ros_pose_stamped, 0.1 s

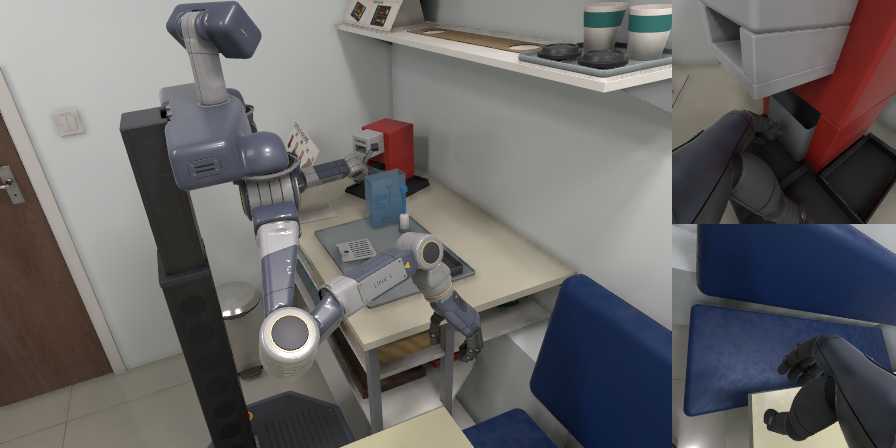R 365 -403 114, -22 11 -97, 79 -56 -25, 44, tips 15 17 124, 21 76 126, 4 77 125, -12 77 122, -27 79 109. L 627 524 56, 67 2 -74, 3 -100 0, 96, tips 15 13 123, 21 -105 125, 4 -106 125, -13 -107 122, -28 -105 102. Base. Camera -51 -1045 827, 26 84 -48, 94 -34 -9
right_pose: {position: {x: 0.3647, y: -0.4029, z: 0.1138}, orientation: {x: -0.879, y: -0.460, z: 0.072, w: 0.102}}
right_gripper: {position: 0.0443}
right_thumb: {thumb_x: 0.0150, thumb_y: 0.0171, thumb_z: 0.1244}
right_index: {index_x: 0.0206, index_y: 0.0762, index_z: 0.1259}
right_middle: {middle_x: 0.0036, middle_y: 0.0766, middle_z: 0.1250}
right_ring: {ring_x: -0.0124, ring_y: 0.0769, ring_z: 0.1218}
right_little: {little_x: -0.0274, little_y: 0.0788, little_z: 0.1092}
left_pose: {position: {x: 0.6273, y: 0.5237, z: 0.0563}, orientation: {x: -0.934, y: -0.011, z: -0.358, w: 0.007}}
left_gripper: {position: 0.0960}
left_thumb: {thumb_x: 0.0152, thumb_y: 0.0126, thumb_z: 0.1227}
left_index: {index_x: 0.0209, index_y: -0.1047, index_z: 0.1246}
left_middle: {middle_x: 0.0039, middle_y: -0.1062, middle_z: 0.1253}
left_ring: {ring_x: -0.0126, ring_y: -0.1068, ring_z: 0.1216}
left_little: {little_x: -0.0280, little_y: -0.1046, little_z: 0.1021}
base: {forward: 0.0000, left: 0.0000, turn_left: 0.000}

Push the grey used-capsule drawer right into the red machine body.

right_pose: {position: {x: 0.3645, y: -0.4031, z: 0.1138}, orientation: {x: -0.879, y: -0.460, z: 0.072, w: 0.102}}
right_gripper: {position: 0.0446}
right_thumb: {thumb_x: 0.0151, thumb_y: 0.0171, thumb_z: 0.1244}
right_index: {index_x: 0.0210, index_y: 0.0770, index_z: 0.1259}
right_middle: {middle_x: 0.0036, middle_y: 0.0766, middle_z: 0.1249}
right_ring: {ring_x: -0.0125, ring_y: 0.0773, ring_z: 0.1217}
right_little: {little_x: -0.0273, little_y: 0.0787, little_z: 0.1092}
left_pose: {position: {x: 0.6338, y: 0.5264, z: 0.0565}, orientation: {x: -0.933, y: -0.011, z: -0.359, w: 0.008}}
left_thumb: {thumb_x: 0.0152, thumb_y: 0.0132, thumb_z: 0.1229}
left_index: {index_x: 0.0210, index_y: -0.1061, index_z: 0.1244}
left_middle: {middle_x: 0.0040, middle_y: -0.1068, middle_z: 0.1252}
left_ring: {ring_x: -0.0125, ring_y: -0.1061, ring_z: 0.1217}
left_little: {little_x: -0.0278, little_y: -0.1040, little_z: 0.1018}
base: {forward: 0.0001, left: 0.0000, turn_left: 0.000}
